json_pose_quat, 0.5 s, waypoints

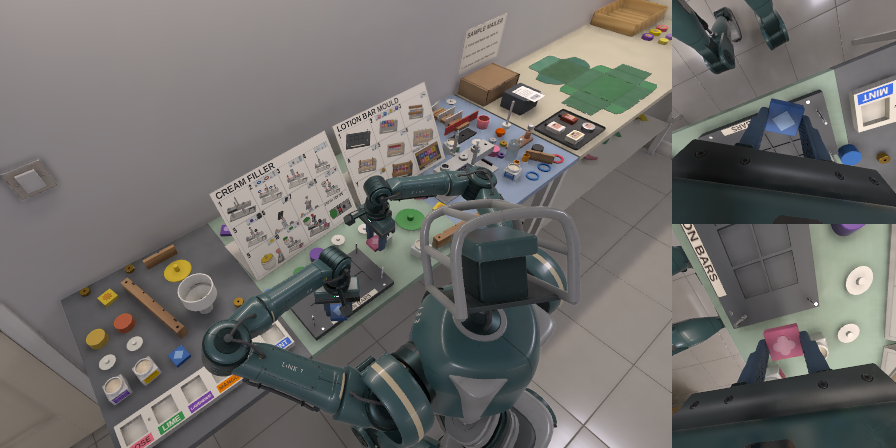R 445 -112 104, 0 -1 -100, 100 -4 0, 43. L 331 120 101, 0 0 -100, 57 82 0, 43. Base. Camera -143 439 1056, 56 -39 -73, -61 -79 -5
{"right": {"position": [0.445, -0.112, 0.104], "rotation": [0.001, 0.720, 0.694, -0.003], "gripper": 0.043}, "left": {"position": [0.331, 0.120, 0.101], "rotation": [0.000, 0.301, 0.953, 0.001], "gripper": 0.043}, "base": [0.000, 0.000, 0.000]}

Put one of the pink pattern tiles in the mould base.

{"right": {"position": [0.459, 0.013, 0.088], "rotation": [0.001, 0.708, 0.707, -0.001], "gripper": 0.034}, "left": {"position": [0.331, 0.120, 0.100], "gripper": 0.034}}
